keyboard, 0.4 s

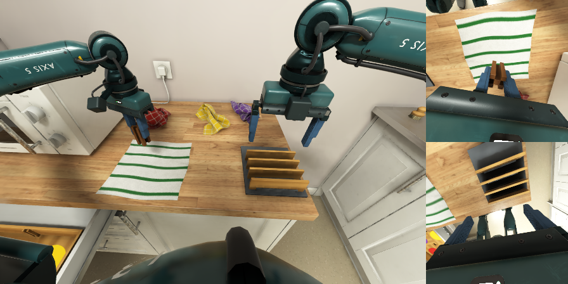R 150 235 274, 0 100 0, 99 0 -14, 110. L -211 285 359, 0 100 0, -91 0 41, 28. Base. Head 8 42. Camera 584, 0 67 74, 100 0 0

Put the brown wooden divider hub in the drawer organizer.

L> x28 B 0 0 14.4
